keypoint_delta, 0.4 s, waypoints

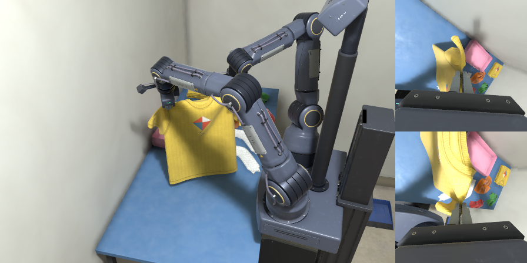R 117 728 1186, -4 90 44, -16 -44 88, 4. L -137 729 1139, -4 90 44, -17 -44 88, 5. Base. Camera 1159, -2 60 80, 100 3 0

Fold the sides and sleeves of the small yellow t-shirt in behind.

R499507494517494516525485522 L494507543524484522515493516 B500500500
